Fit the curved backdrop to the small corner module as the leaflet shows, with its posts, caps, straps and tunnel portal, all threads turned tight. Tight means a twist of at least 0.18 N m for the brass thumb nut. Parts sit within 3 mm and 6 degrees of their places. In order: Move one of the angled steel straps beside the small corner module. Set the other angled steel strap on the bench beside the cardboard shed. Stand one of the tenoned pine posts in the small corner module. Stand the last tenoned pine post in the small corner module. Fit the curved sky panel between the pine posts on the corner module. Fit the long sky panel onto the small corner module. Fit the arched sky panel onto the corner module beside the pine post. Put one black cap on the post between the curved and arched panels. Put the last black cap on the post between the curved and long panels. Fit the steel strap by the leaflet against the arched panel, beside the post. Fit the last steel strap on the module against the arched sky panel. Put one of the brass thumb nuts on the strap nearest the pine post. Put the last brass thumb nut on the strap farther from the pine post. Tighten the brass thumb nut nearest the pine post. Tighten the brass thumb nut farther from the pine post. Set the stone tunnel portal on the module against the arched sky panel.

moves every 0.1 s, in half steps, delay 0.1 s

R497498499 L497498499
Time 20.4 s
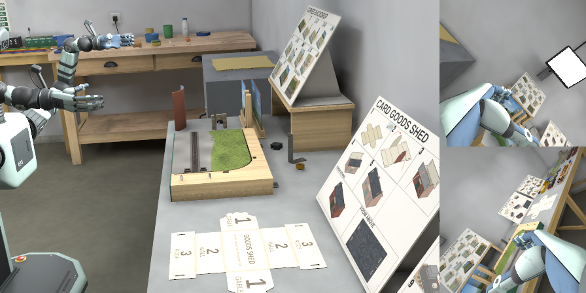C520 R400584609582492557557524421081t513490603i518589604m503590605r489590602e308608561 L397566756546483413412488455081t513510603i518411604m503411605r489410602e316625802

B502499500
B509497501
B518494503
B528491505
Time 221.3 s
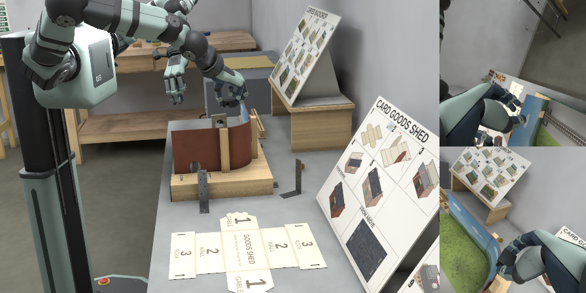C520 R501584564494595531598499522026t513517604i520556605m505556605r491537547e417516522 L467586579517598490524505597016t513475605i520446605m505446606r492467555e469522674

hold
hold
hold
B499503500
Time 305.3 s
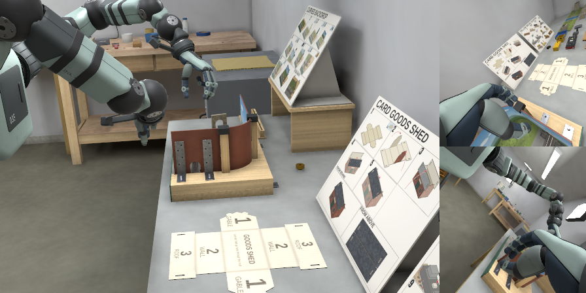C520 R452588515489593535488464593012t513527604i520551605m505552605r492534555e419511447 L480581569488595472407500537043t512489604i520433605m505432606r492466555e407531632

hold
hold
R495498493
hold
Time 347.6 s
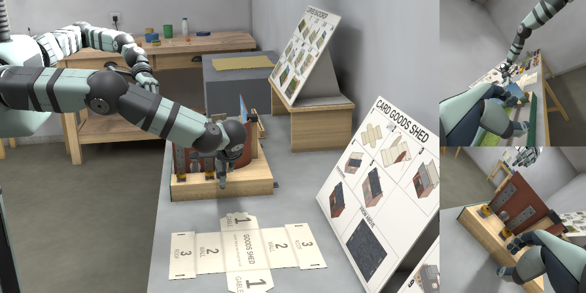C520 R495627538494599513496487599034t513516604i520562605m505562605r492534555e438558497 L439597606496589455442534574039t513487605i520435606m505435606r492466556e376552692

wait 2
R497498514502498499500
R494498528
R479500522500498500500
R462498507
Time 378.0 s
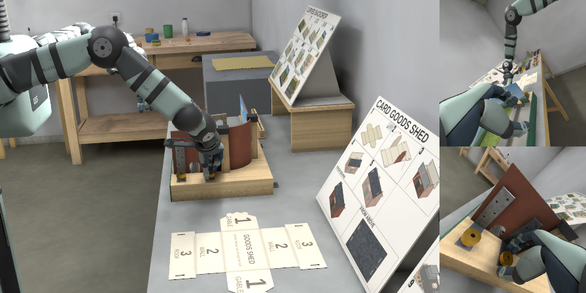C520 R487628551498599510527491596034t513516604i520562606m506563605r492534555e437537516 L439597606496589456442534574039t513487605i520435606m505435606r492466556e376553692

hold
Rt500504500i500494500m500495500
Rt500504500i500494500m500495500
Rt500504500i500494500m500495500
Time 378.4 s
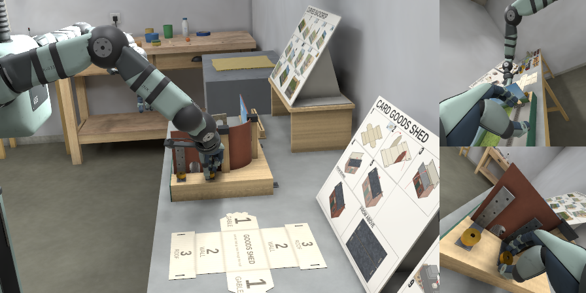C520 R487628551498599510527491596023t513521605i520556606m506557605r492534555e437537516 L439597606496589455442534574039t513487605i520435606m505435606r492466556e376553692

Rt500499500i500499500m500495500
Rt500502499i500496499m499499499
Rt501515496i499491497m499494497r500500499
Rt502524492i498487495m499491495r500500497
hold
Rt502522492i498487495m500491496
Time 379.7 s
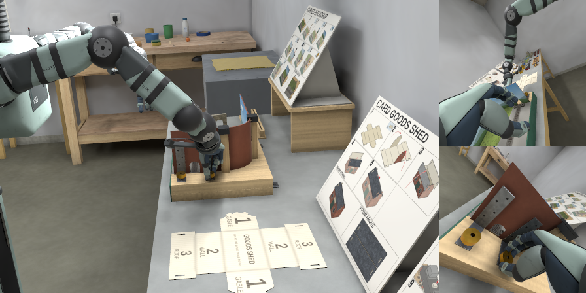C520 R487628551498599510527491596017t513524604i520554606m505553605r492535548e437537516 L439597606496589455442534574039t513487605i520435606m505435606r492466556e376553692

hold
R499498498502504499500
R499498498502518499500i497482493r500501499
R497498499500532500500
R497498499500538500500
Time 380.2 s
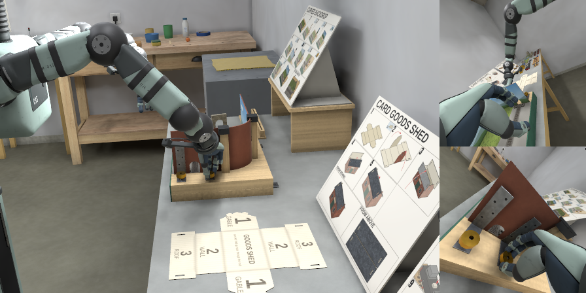C520 R487628551499599511539490592017t511524604i520553606m504553605r492536547e436534517 L439597606496589456442534574039t513487605i520435606m505435606r492466556e376553692

R499498498500540500500
R498498496500540500500
R500498496499534498500
R502498495499518498500t510529488i497484494
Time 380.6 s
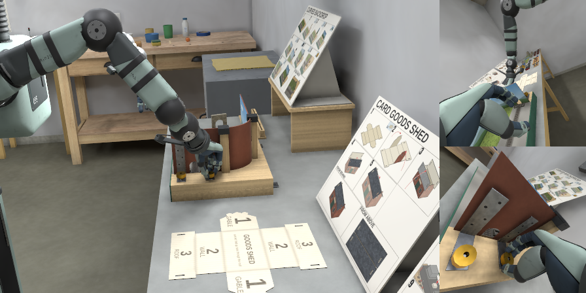C520 R486628552502599511563490577016t506524604i520552605m504554605r492536547e433528521 L439597606496589455442534574039t513487605i520435606m505435606r492466556e376553692

R502498495500506500500
Rt513529488m500486493
hold
R502498495499504498500
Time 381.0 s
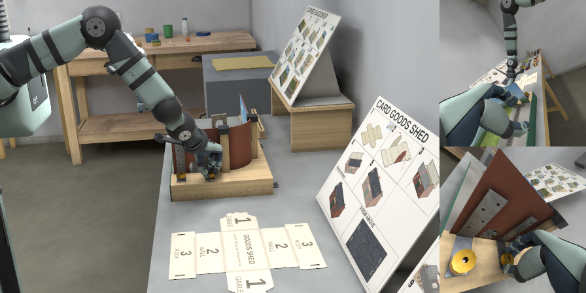C520 R486628552502599511564490576017t507524604i520552606m505554605r492536547e433528521 L439597606496589455442534574039t513487605i520435606m505435606r492466556e376553692

R500498496499516498500
R500498496500526500500t513529487i497484493
R500498496500530500500
R500498496500526500500
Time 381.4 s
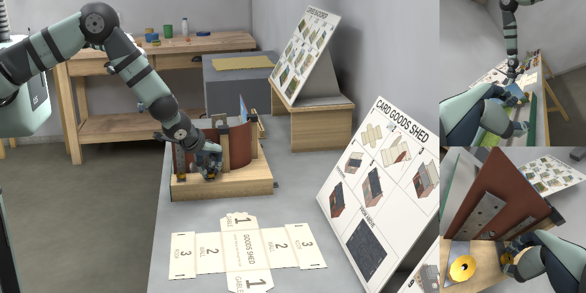C520 R486627552504599510576490565017t508524604i520552605m505554605r492536547e431525523 L439598606495589455442534574039t513487605i520435606m505435606r492466556e376553692

R500498496500516500500
hold
Rt514529487i496483493
hold
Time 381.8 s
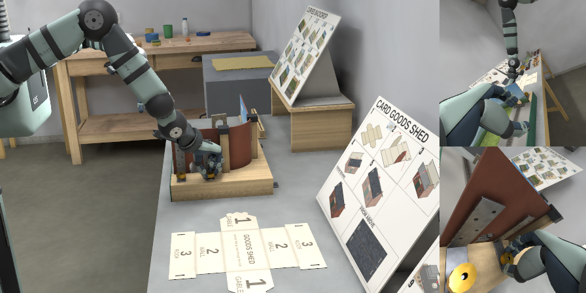C520 R486627552505599510579490560017t508524604i520552605m505554605r492536547e431524524 L439597606496589455442534574039t513487605i520435606m505435606r492466556e376553692

R500498496500504500500t515530487
R500498496500516500500
R501498493500526500500
R501498493499530498500
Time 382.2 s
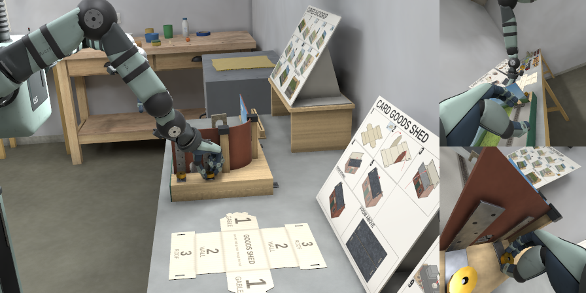C520 R486627552505599509585491552018t509523604i519553606m505554605r492536547e430523526 L439597606496589455442534574039t513487605i520435606m505435606r492466556e376553692

R500498496499526498500
R496498502502516499500t512530486m500491496
hold
Rt510530486m500495498
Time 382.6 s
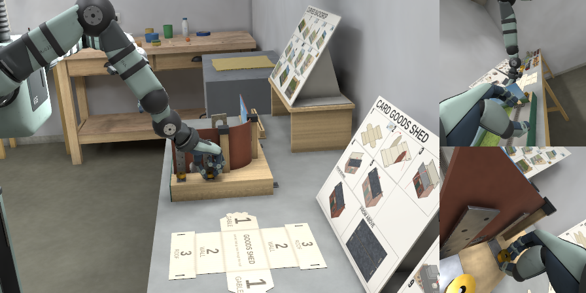C520 R487627550508599508591490541014t514524604i517555606m504547602r492536547e429522528 L439597605495589456442534574039t513487605i520435606m505435606r492466556e376553692

Rt508529487i500479492m500498500
Rt505519493i500486495m500499500
Rt501504499i499496499m500500499
Rt500499500i498500500m500501500
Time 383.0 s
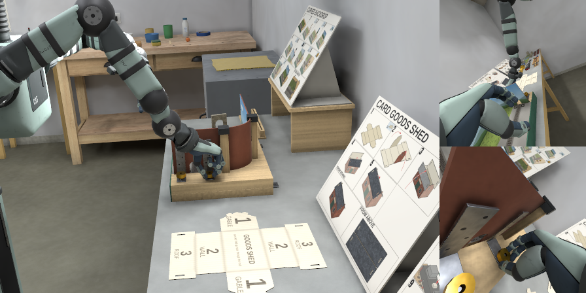C520 R487627550508599508591490540014t514524604i518556606m504546602r492536547e429522528 L439597605495589456442534574039t513487605i520435606m505435606r492466556e376553692

Ri499500500
R495498509501498502500t501500500i499501500m500501500
Rt501500500m500502500
Rt501498499i499504499m500505500
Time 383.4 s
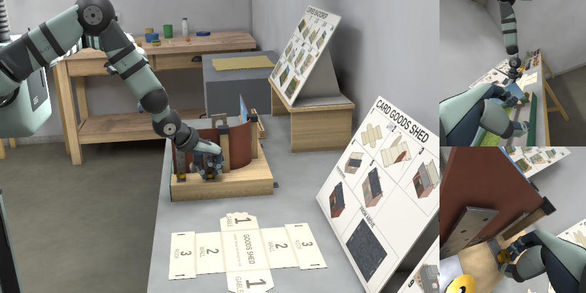C520 R487627550507599508591490541018t513521604i517557606m504548602r492536547e429522529 L439597605495589456442534574039t513487605i520435606m505435606r492466556e376553692

Rt501494500i501506500m501512502r500499503
Rt500492500i502506500m501516503r500498505
Rm502516502r500498506
R497500499t499498500i502501499m501507501r500499505
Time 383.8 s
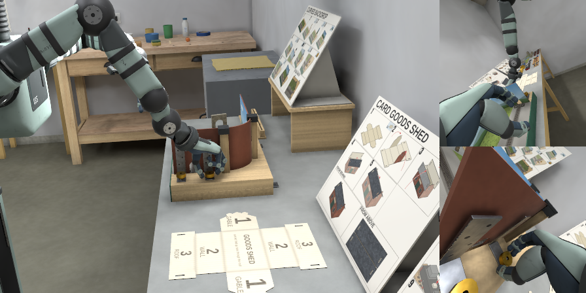C520 R487627551507599508591490541036t514515604i518563606m505563605r492534551e429522529 L439597606496589455442534574039t513487605i520435606m505435606r492466556e376553692

Rt499501500m500500501r500500504
hold
Ri501500500
Rm500499500
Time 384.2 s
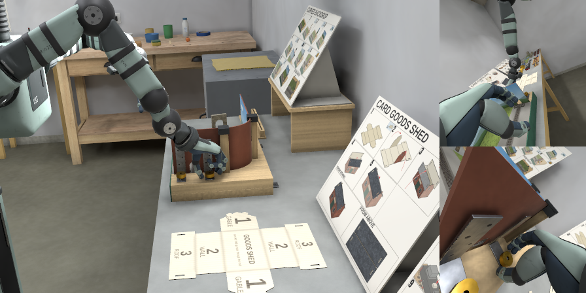C520 R487627551507599508591490541035t513516604i520563605m505563606r492534555e429522529 L439598606495589455442534574039t513487605i520435606m505435606r492466556e376553692

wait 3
R497496497
R498488496
R498482494e493490505
R498476494
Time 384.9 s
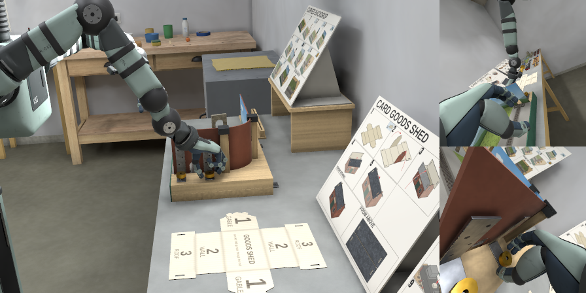C520 R487626551507599509591490541035t513516604i520563605m505563605r492534555e428520529 L439598606495589455442534574039t513487605i520435606m505435606r492466556e376553692

R498476494
hold
hold
R499498498
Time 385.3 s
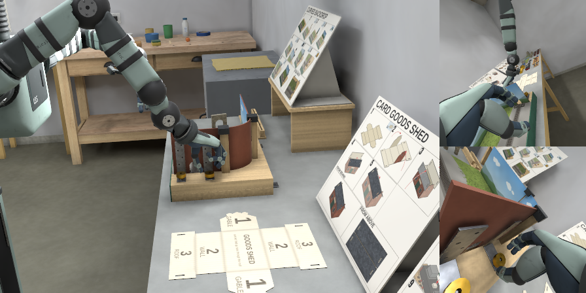C520 R487622550507599508591490541035t513516604i520563605m505563605r492534555e426518529 L439597606496589455442534574039t513487605i520435606m505435606r492466556e376553692

hold
R497498499
hold
R497498499500494500500
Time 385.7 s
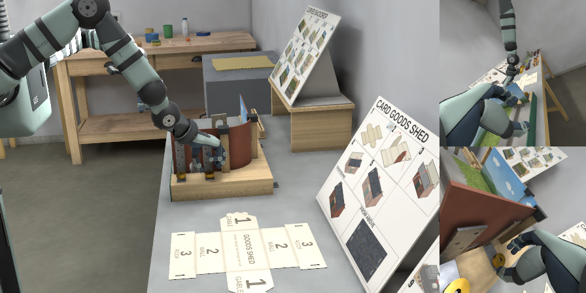C520 R487622550507599508591490541035t513516604i520563605m505563605r492534555e426518529 L439598606495589455442534574039t513487605i520435606m505435606r492466556e376553692

R499500498500486500500
R498500496502478499500
R499500498502474499500
R499500498500472500500
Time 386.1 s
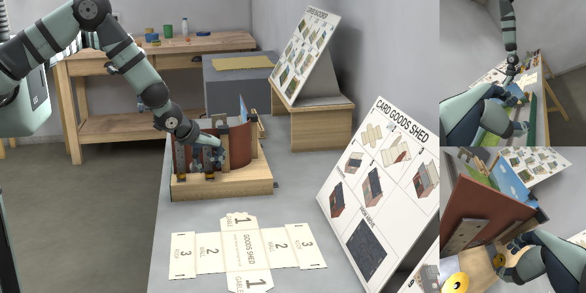C520 R487622551506599510583490554035t513516604i520563605m505563605r492534555e428520525 L439597606496589455442534574039t513487605i520435606m505435606r492466556e376553692

R497500499500470500500
R497498499500470500500
R497500499500470500500
R497500499500470500500
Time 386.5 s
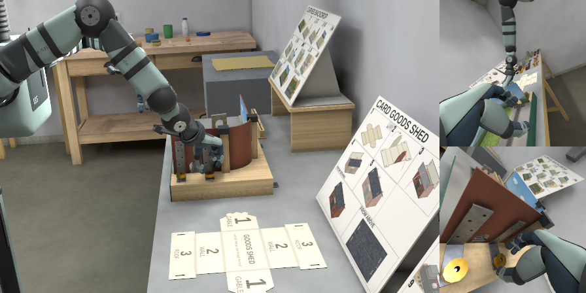C520 R487623551503599510569490572035t513516604i520563605m505563605r492534555e431523522 L439597606496589455442534574039t513487605i520435606m505435606r492466556e376553692

R499500498500472500500
R497500499502472499500
R496500502502470499500
R497500503500470500500
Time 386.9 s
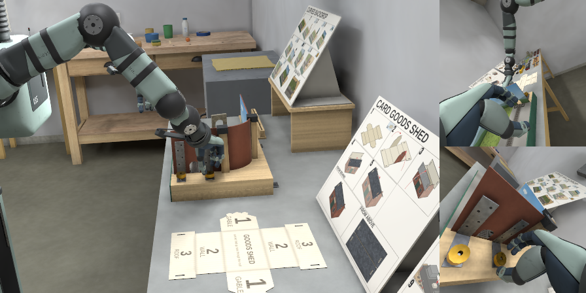C520 R487623550501599511552490585034t513516604i520563605m504561605r492534555e433527518 L439597605495589456442534574039t513487605i520435606m505435606r492466556e376553692

R496500506500470500500
R493500509500470500500
R496500510500470500500m502504500
R499508503498480501500m501501500
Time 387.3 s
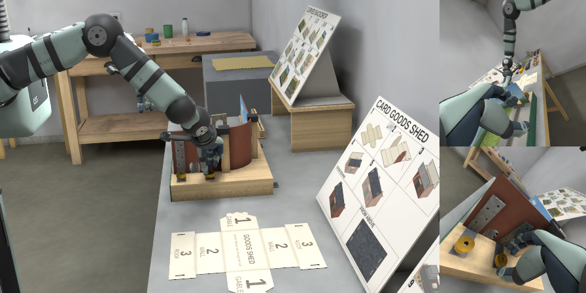C520 R487623551499599511531490594035t513516604i520563605m505563605r492534555e435533516 L439597606496589455442534574039t513487605i520435606m505435606r492466556e376553692

R499518498500490500500
R497520497m499499500
R497512497
R497506499
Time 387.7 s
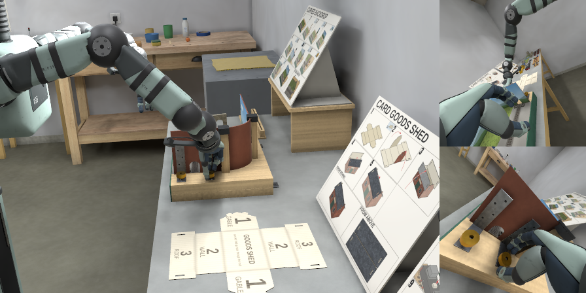C520 R487627551498599511527490596034t513516604i520562605m505563605r492534555e437537515 L439597606495589456442534574039t513487605i520435606m505435606r492466556e376553692

hold
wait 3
Rt500502500i500498500m500497500
Rt500505500i500495500m500495500
Rm500495500
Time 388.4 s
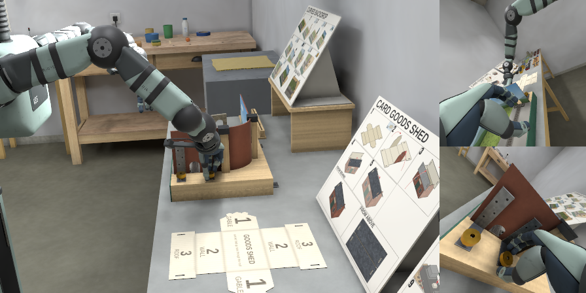C520 R487627551498599511527490596033t513516604i520562605m505561605r492534555e437537515 L439597606496589455442534574039t513487605i520435606m505435606r492466556e376553692

Rt500504500i500495500m500495500
Rt500504500i500495500m500495500
Ri500495500m500495500
Rt500504500i500495500m500495500
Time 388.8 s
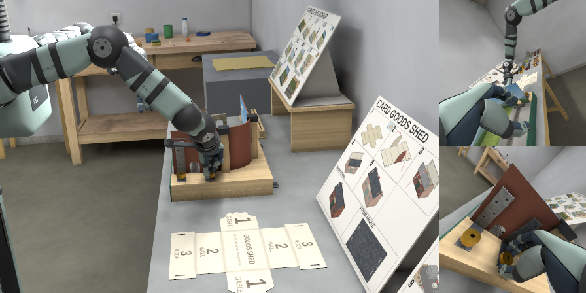C520 R487627551498599511527490596022t513521604i520556605m505555606r492534555e437537515 L439597606495589455442534574039t513487605i520435606m505435606r492466556e376553692

Rt501509498i499495499m500495498
R498500496t502525491i498488496m500489494r500500498
Rt504537481i497482492m499483490
Rt505538480i497481491m499482490r500500498
Rt505538480i497479491m500480490r500500498
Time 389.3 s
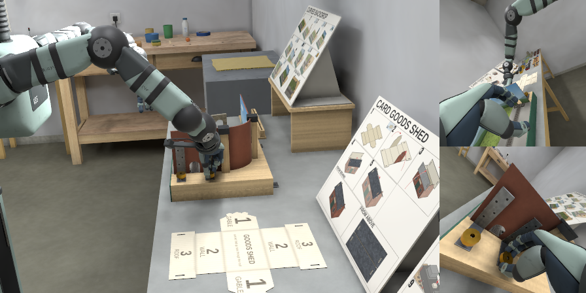C520 R487628551498599511527490596017t512524604i520554605m503553605r492534554e437537515 L439597606496589455442534574039t513487605i520435606m505435606r492466556e376553692

Rr500500498
Rt505535481i494478490m504484492r500500498
Rr500500498
hold
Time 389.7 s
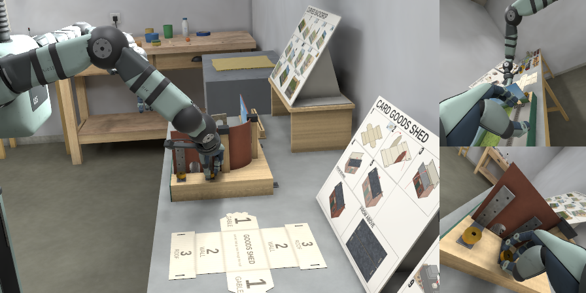C520 R487628550498599511528490596012t514527603i528551604m503551605r492534551e437537515 L439597605495589456442534574039t513487605i520435606m505435606r492466556e376553692

R493496505500498500500i488479490r500500498
hold
Ri488477489r500501498
hold
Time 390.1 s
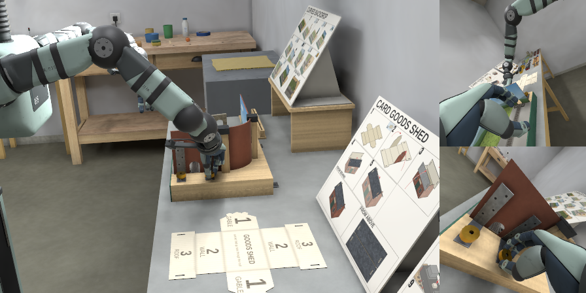C520 R488628551499599510528491596015t516525604i522556606m507551605r492534549e437537515 L439598606495589456442534574039t513487605i520435606m505435606r492466556e376553692

hold
R488496503m497485492r500501498
hold
hold
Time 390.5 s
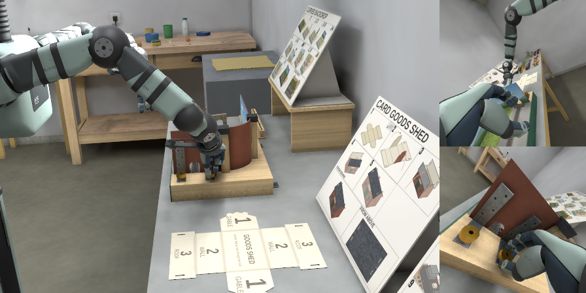C520 R487628551498599510528491596014t514526604i523555605m503549604r492536547e437537515 L439597606495589456442534574039t513487605i520435606m505435606r492466556e376553692

Rm502485491
R496498502503502501500
R496498502502512499500
R496498502500522500500
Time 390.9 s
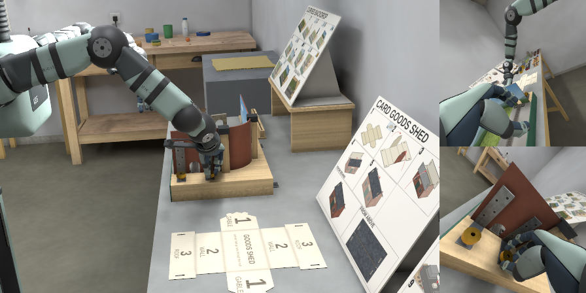C520 R487628551499599511531490595013t512526603i523554605m500548604r492536547e436536516 L439597606495589456442534574039t513487605i520435606m505435606r492466556e376553692

R496498502500526500500i493475488m504485491
R496496502500526500500
R496496502500524500500
R494498502500522500500
